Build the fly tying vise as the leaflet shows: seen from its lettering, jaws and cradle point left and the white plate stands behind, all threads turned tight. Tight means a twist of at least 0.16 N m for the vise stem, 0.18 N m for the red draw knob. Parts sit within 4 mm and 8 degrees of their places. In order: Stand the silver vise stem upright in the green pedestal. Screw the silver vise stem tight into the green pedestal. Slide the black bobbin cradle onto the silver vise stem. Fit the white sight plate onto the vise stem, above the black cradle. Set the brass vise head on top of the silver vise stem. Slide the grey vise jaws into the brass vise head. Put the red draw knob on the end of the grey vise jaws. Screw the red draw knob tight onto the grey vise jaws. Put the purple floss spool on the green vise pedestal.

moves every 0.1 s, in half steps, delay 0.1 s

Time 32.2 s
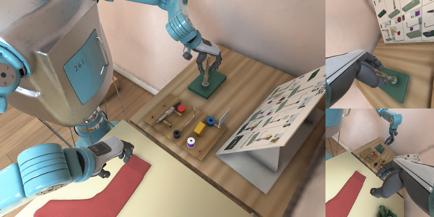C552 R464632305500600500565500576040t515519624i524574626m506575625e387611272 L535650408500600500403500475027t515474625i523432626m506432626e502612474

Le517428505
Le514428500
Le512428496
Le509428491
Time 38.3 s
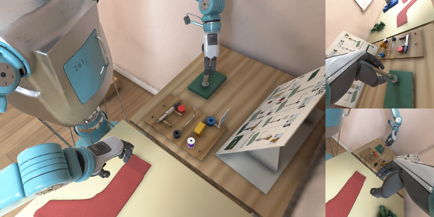C552 R464632305500600500565500576040t515519624i524574626m506575625e387611272 L536650408500600500488500599019t515469624i525434625m506437625e501582491

L498500500500438500500
L496500501498440500500e496486503
L498500500500438502500e498522511
L502500500500436500500e501542508
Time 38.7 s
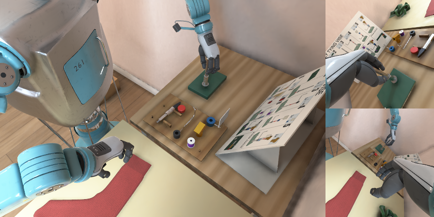C552 R464632305500600500565500576040t515519624i524574626m506575625e387611272 L535650408500600500452500588017t515469624i524437626m506437625e499575492

L504498499500428498500
L502500500500412500500
L502500500500398500500
L502500500500388498500e532508422
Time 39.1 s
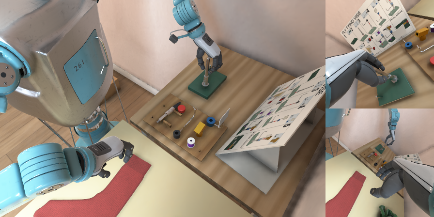C552 R464632305500600500565500576040t515519624i524574626m506575625e387611272 L535650408499600501414499551017t515469624i524437626m506437625e501582490

L502500500500382498500
L500500498500378500500e528510396
L500500498502378500500
L498502500502380502500e513496391
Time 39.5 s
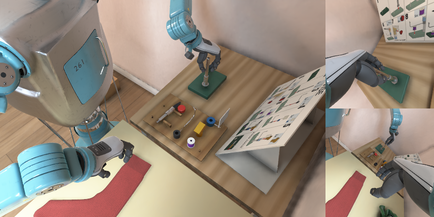C552 R464632305500600500565500576040t515519624i524574626m506575625e387611272 L536650408500600499408499460017t515469624i524437626m506437625e507584472

L498502500502380502500e503464394
L500498500502380500500e496456397
L500496498502394500500e491472418
L500498498500438500500
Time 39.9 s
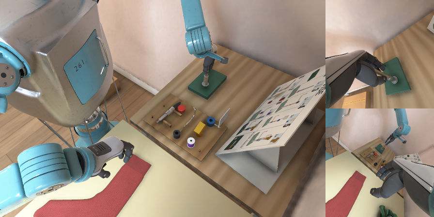C552 R464632305500600500565500576040t515519624i524574626m506575625e387611272 L535650408500600500471500404017t515469624i524437626m506437625e508580451

L500500500500478500500
hold
hold
Li500502499
Lt500497500i500506499m500504500
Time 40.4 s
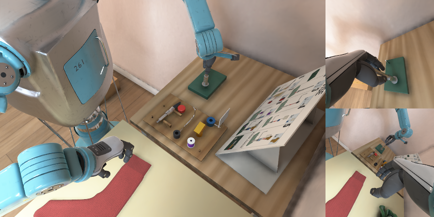C552 R464632305500600500565500576040t515519624i524574626m506575625e387611272 L535650408500600500489500401017t515469624i524437626m506437625e508579445

Li500506500
Lm500504500
Lt500497500i500504500m500505500
Lt500502500i500505500
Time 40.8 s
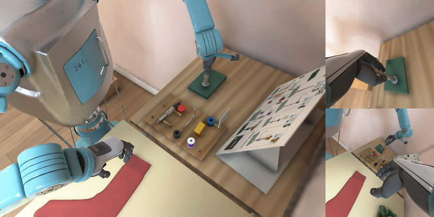C552 R464632305500600500565500576040t515519624i524574626m506575625e387611272 L535650408500600500489500401010t515467624i524443626m506441625e508579445

Li500505500m500505500
Li500505500m500505500
Li500501499m500505500
Lt500497500i499502499m500500499
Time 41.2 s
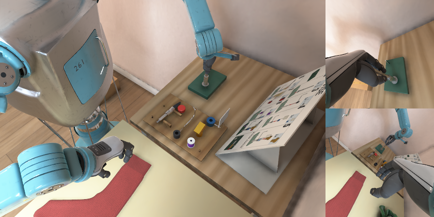C552 R464632305500600500565500576040t515519624i524574626m506575625e387611272 L535650408500600500489500401007t515469624i524448626m506446626e508579445

Lt501492498i499504498m500501498
Lt501488497i498506498m500503497
Lt501490497
L500498500500508500500i498506498m500505498
L500498500500522500500
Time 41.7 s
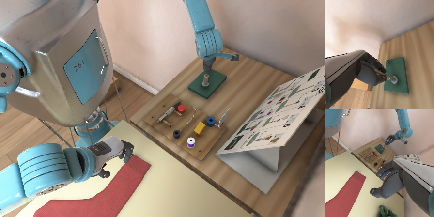C552 R464632305500600500565500576040t515519624i524574626m506575625e387611272 L535650408500600500488500401004t515466624i524448625m506446625e508579445

L500500500500554500500e500476524
L500500500498588500500
L500500500498610500500i498507497
L500500500500618500500t499490497i498508497e496466578
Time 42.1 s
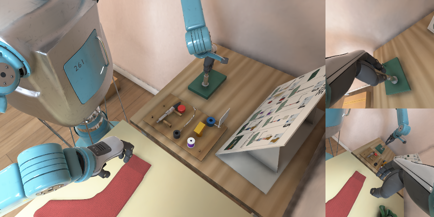C552 R464632305500600500565500576040t515519624i524574626m506575625e387611272 L535650408500600500462500408003t516466624i524448626m506447624e508575451

L500500500500618500500t499488496
L500500500500618500500t499487496i498509497m499504498e487480593
L498500500498618500500
L498500502500618502500t498487496e475512609
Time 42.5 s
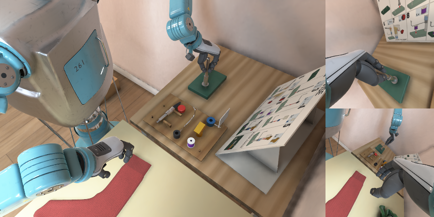C552 R464632305500600500565500576040t515519624i524574626m506575625e387611272 L536650408500600500402500478003t517465624i524449626m506448624e506569468

L500500502500612500500t498488496
L500500502500604500500i497510496m500506497
L501500504500592502500e481482535
L500500502498572502500
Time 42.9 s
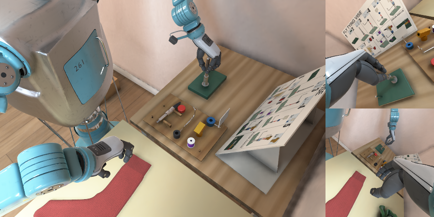C552 R464632305500600500565500576040t515519624i524574626m506575625e387611272 L535650408500600501418500557001t517464623i525449626m505447625e501571487

L500500502498556500500
L502500502500550500500e500500502
L502500502500548502500e502532512
L502500502500554502500e505564517
